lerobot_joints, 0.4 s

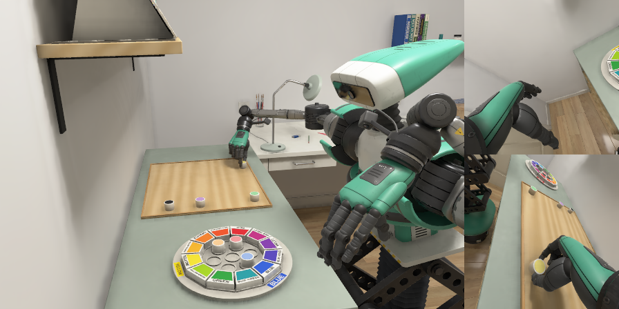R joints 118 96 -110 59 127 -92 -98, 350 -637 33, 0 0 -100, 49 87 0, 19, tips 15 22 125, 15 68 126, 6 43 74, -10 40 66, -21 39 60. L joints 123 106 -66 135 92 -100 43, 336 386 255, 0 0 -100, -96 -29 0, 96, tips 15 12 123, 21 -106 124, 4 -106 125, -13 -107 122, -28 -104 102. Torso joints 185. Base. Camera 586 853 570, -12 -94 -32, -99 14 -2
{"right_j1.pos": 118.4, "right_j2.pos": 96.0, "right_j3.pos": -109.7, "right_j4.pos": 58.6, "right_j5.pos": 126.7, "right_j6.pos": -91.7, "right_j7.pos": -98.3, "right_grip.pos": 20, "right_thumb_x.pos": 15.2, "right_thumb_y.pos": 21.8, "right_thumb_z.pos": 124.6, "right_index_x.pos": 15.2, "right_index_y.pos": 68.0, "right_index_z.pos": 126.1, "right_middle_x.pos": 6.3, "right_middle_y.pos": 43.4, "right_middle_z.pos": 73.9, "right_ring_x.pos": -9.9, "right_ring_y.pos": 40.0, "right_ring_z.pos": 65.9, "right_little_x.pos": -21.4, "right_little_y.pos": 39.3, "right_little_z.pos": 59.6, "left_j1.pos": 123.5, "left_j2.pos": 106.1, "left_j3.pos": -65.6, "left_j4.pos": 134.9, "left_j5.pos": 91.8, "left_j6.pos": -100.1, "left_j7.pos": 42.6, "left_grip.pos": 100, "left_thumb_x.pos": 15.1, "left_thumb_y.pos": 12.0, "left_thumb_z.pos": 123.1, "left_index_x.pos": 21.1, "left_index_y.pos": -105.7, "left_index_z.pos": 124.2, "left_middle_x.pos": 4.0, "left_middle_y.pos": -106.2, "left_middle_z.pos": 125.3, "left_ring_x.pos": -12.5, "left_ring_y.pos": -106.9, "left_ring_z.pos": 121.5, "left_little_x.pos": -28.1, "left_little_y.pos": -104.4, "left_little_z.pos": 102.2, "t1.pos": 185.5, "forward.pos": 0.0, "left.pos": 0.0, "turn_left.pos": 0.0}

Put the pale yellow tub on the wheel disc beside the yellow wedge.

{"right_j1.pos": 119.1, "right_j2.pos": 96.3, "right_j3.pos": -107.6, "right_j4.pos": 59.2, "right_j5.pos": 125.2, "right_j6.pos": -93.4, "right_j7.pos": -96.7, "right_grip.pos": 2, "right_thumb_x.pos": 17.2, "right_thumb_y.pos": 43.1, "right_thumb_z.pos": 118.5, "right_index_x.pos": 18.3, "right_index_y.pos": 47.4, "right_index_z.pos": 118.8, "right_middle_x.pos": 6.3, "right_middle_y.pos": 43.5, "right_middle_z.pos": 69.1, "right_ring_x.pos": -9.8, "right_ring_y.pos": 40.0, "right_ring_z.pos": 61.0, "right_little_x.pos": -20.9, "right_little_y.pos": 39.3, "right_little_z.pos": 56.5, "left_j1.pos": 123.5, "left_j2.pos": 106.2, "left_j3.pos": -65.6, "left_j4.pos": 134.9, "left_j5.pos": 91.8, "left_j6.pos": -100.0, "left_j7.pos": 42.5, "left_grip.pos": 100, "left_thumb_x.pos": 15.1, "left_thumb_y.pos": 12.0, "left_thumb_z.pos": 123.1, "left_index_x.pos": 21.1, "left_index_y.pos": -105.7, "left_index_z.pos": 124.2, "left_middle_x.pos": 4.0, "left_middle_y.pos": -106.2, "left_middle_z.pos": 125.3, "left_ring_x.pos": -12.5, "left_ring_y.pos": -106.9, "left_ring_z.pos": 121.5, "left_little_x.pos": -28.1, "left_little_y.pos": -104.4, "left_little_z.pos": 102.2, "t1.pos": 185.5, "forward.pos": 0.0, "left.pos": 0.1, "turn_left.pos": 0.0}
